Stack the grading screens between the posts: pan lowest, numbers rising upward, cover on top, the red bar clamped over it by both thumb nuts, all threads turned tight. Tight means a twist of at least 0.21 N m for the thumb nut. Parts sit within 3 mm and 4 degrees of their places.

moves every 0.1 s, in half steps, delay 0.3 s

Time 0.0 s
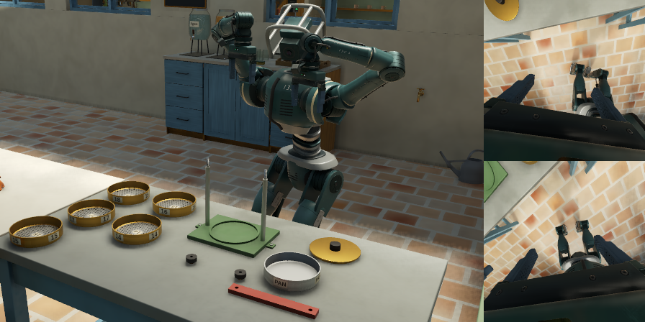C519 R500581724501600499439501579110e481542795 L557595673501600500439500579110e629558685

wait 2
L503502496501496502500
L508504489502492504500
L513506482502486504500
L518508478503482505500e521518501
L521512474504476509500e525526501
L523516470505472511500e528534497
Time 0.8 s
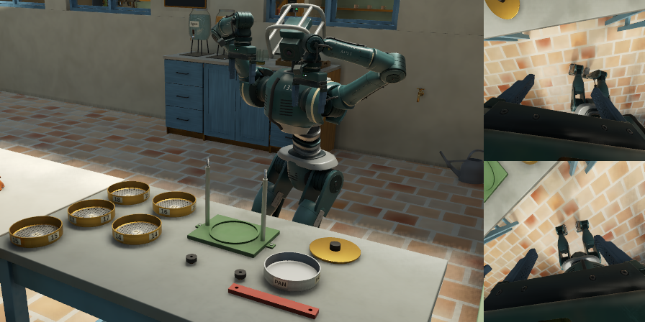C519 R500581724501600499439501579110e481542795 L558595671499600501436498577110e630560684

L526524467507470510500e529542495
L526530462509468509500
L522536464512464510500
L518544464514464511500
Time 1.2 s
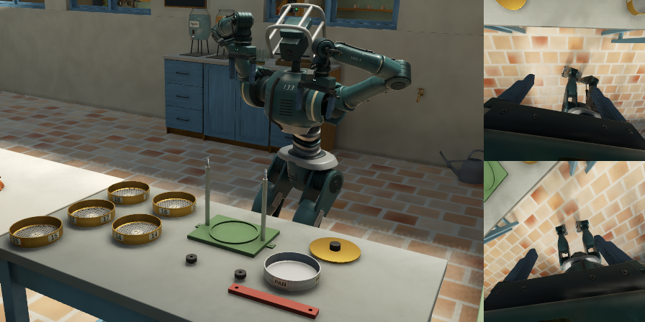C519 R500581724501600499439501579110e481542795 L563598666492600504423491564110e635565684

L512550465516464510500e516566483
L504556469517466507500e507568479
L493560472518468504500e499568476
L480564479517470503500e491566473
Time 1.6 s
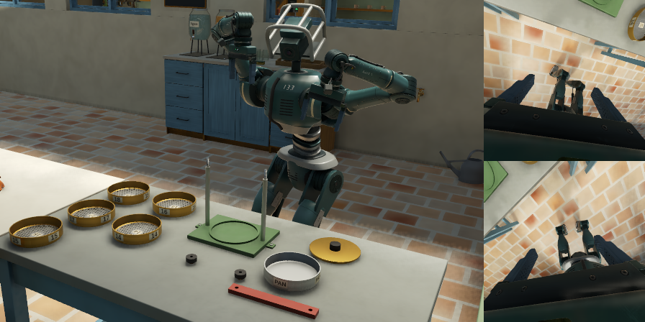C519 R500581724501600499439501579110e481542795 L567606658483598510411480541110e640577682

L469564482518472500500e482566469
L458562488517476498500e470560463
L449558492513480496500e459554463
L443554497510484493500e453546463
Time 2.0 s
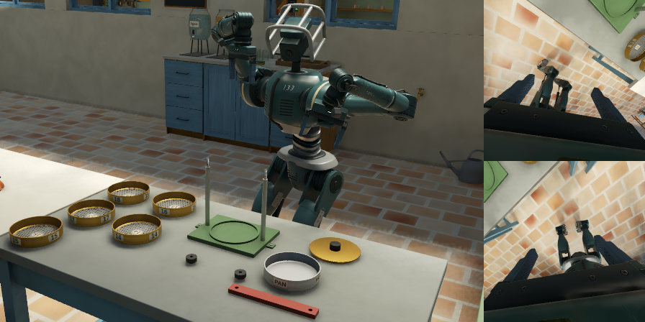C519 R500581724501600499439501579110e481542795 L564619653476596518405473517110e640591677

Re498498501 L438548502508486489500e446534464
L436540505505486488500e444522463
L431532505500488487500e437512464
L434528506495490485500e436502467
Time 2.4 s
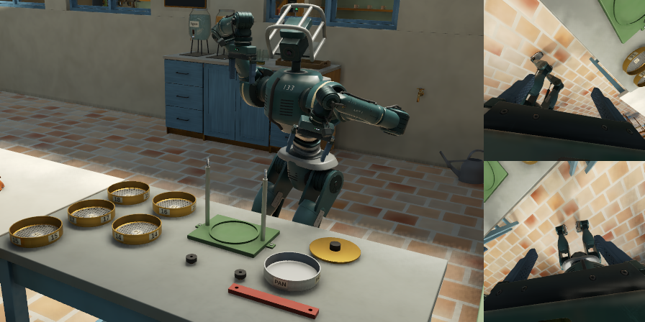C519 R500581724500600499439501579110e481542795 L552632652478594525403478500110e629604667

L442520505490490485500e442492473
Re500502500 L448514504488490486500e445486479
Re500502500 L454508503489492487500e449482483
L460504500487492488500e453480488
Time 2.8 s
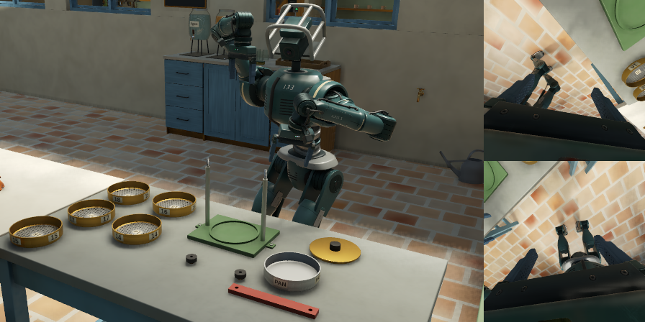C519 R500582724501600499439501579110e481542795 L538637653487597520401488492110e616605661

L466502499486492489500e460478491
L472500498486494489500e468474494
L478498496487494491500e473478496
L482494496488494495500e479480497
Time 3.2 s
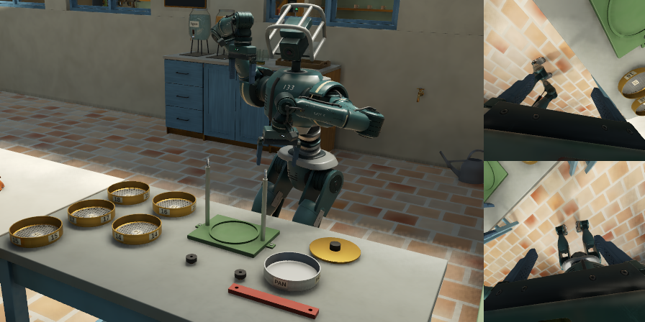C519 R500581724501600499439501579110e481542794 L530639653495599510401496487110e606601658

L488496495491496496500e481484498
L492498497494498496500
hold
hold
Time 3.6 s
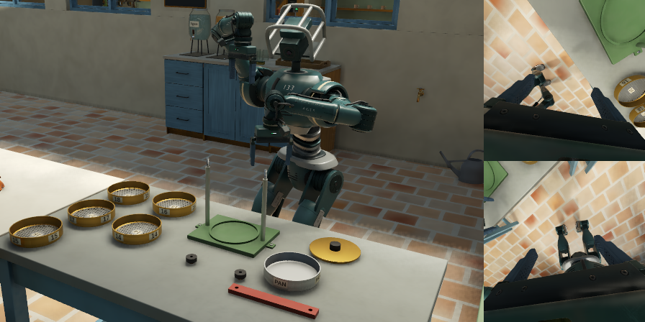C519 R500581724501600499439501579110e481542794 L526638653499600502401499483110e601597657

L500500500
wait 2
B502500502
B508501509
B518503519
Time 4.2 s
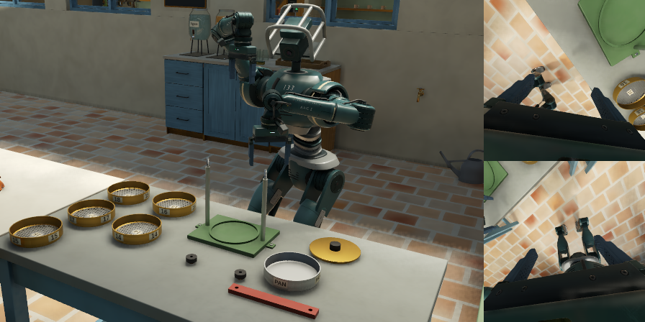C519 R500581724501600499439501579110e481542794 L525638652500600500402500483110e600596657

B530506530
B540508540
B548510549
B555511557
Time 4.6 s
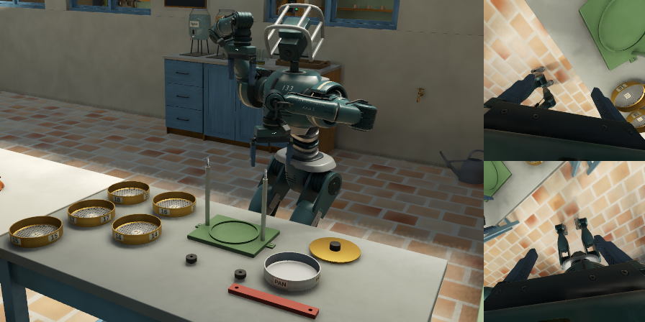C519 R499581716500600499435501576110e476542785 L528637646500600500402500478110e601596654

B561513563
B565514567
B568515570
B569516571
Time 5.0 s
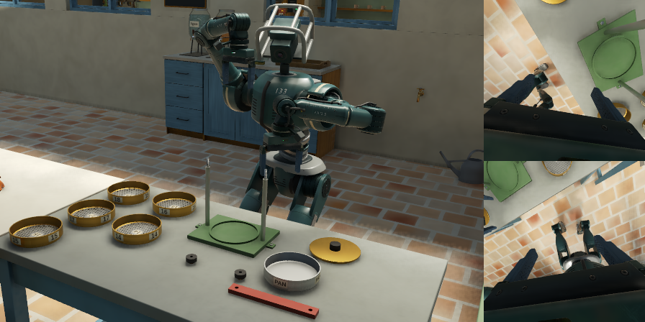C519 R497581693501600499425501566110e466542763 L535638627500600500406500465110e606596647

B568516571
B565515569
B561513565
B556512558
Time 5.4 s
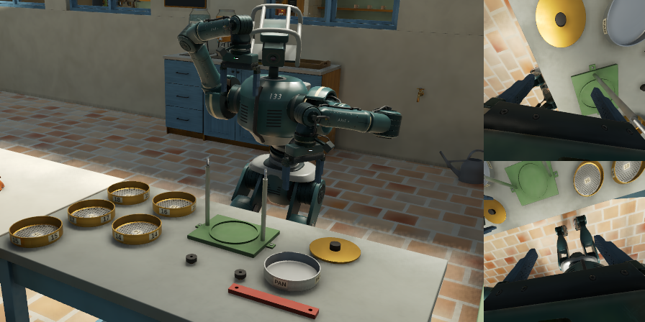C519 R500581658501600500413501550110e455542721 L550638601500600500415500447110e615596635

B550510551
B542508543
B532506533
B522504523
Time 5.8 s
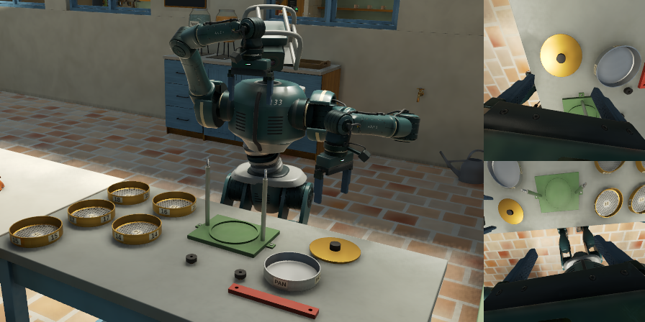C519 R509582625501600500405501532110e454542673 L570638580500600500428500431110e629596625

B511502512
hold
hold
hold
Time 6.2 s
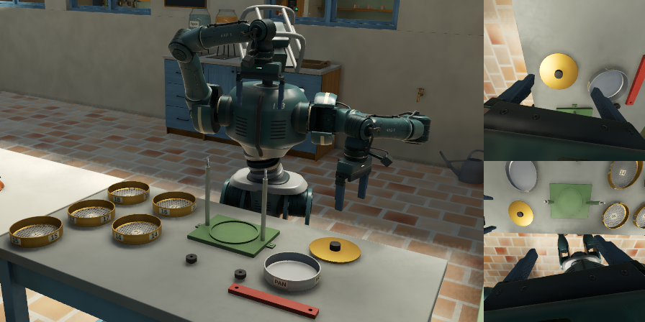C519 R515582614501600500403501525110e455542659 L578638573500600500433500426110e633596623

hold
hold
E490507
E465523
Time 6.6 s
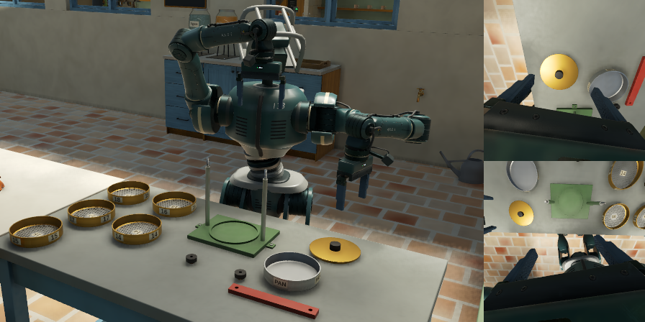C519 R515581614501600500403501525110e456542658 L578638573500600500433500426110e634596623

E434544
E412558
E411558
E434543
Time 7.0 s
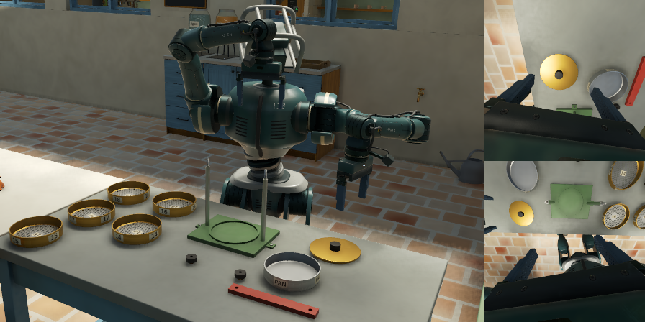C519 R515581614501600500403501525110e456542658 L578638573500600500433500426110e634596623

hold
hold
hold
hold
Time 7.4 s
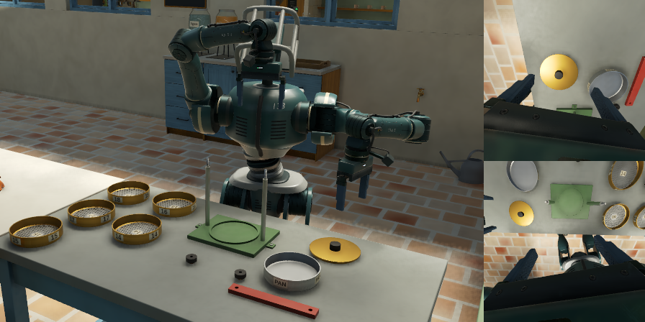C519 R515581614501600500403501525110e456542658 L578638573500600500433500426110e634596623

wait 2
R484512500500506500460 L486492495500502500460
R465528500500514500460 L472486486500504500460
R440546500500522500460 L448482474500508500460
R426560500500530500460 L434488465500512500460
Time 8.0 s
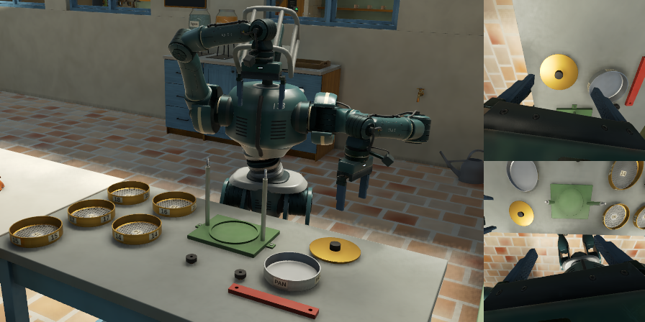C519 R515582614501600500403501525110e454543658 L578638573500600500433500426109e633596622

R416570500500534500460e425512523 L428508460500512500460
R412574501500536500460e427514528 L432534457500512500460
R412574503500536500460e431518527 L447560460500514500463
R412574501500536500467e432522525 L460578464498514500500
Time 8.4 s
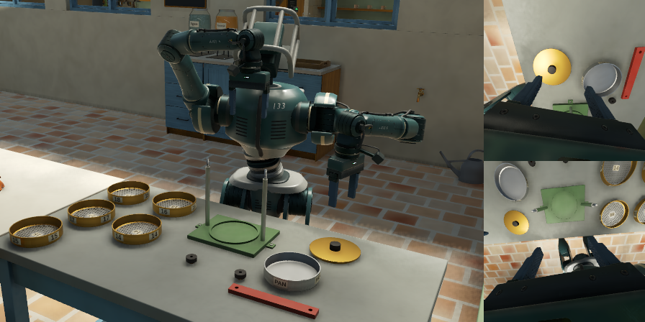C519 R504590614501600500408501539083e445544660 L569635569500600500429500430078e626594616

R412574501500536500500e436524526 L471590468498514500500
R412574501500534502500 L479594472498514500500
R410574504500534502500 L487586481498512500500
R410574504500536500500 L493572487498510500500
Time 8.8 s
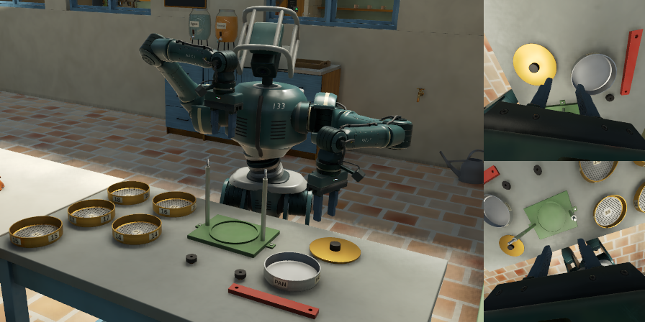C519 R486606615501600500421501561047e430548665 L557646561500600501423501437042e615597608

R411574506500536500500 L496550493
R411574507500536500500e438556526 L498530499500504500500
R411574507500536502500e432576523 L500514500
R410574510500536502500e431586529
